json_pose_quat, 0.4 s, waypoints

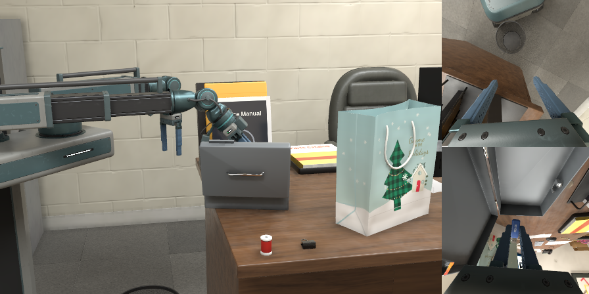R 586 473 147, 55 39 -74, -51 85 8, 17. L 144 572 85, 0 0 -100, -97 23 0, 80. Camera 1361 -765 556, -58 78 -25, 81 59 -1
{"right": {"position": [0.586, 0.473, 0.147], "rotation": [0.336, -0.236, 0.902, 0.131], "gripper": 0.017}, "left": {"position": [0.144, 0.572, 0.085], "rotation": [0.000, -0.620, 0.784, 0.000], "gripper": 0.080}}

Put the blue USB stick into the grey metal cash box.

{"right": {"position": [0.523, 0.458, 0.095], "rotation": [0.132, -0.100, 0.984, 0.069], "gripper": 0.000}}
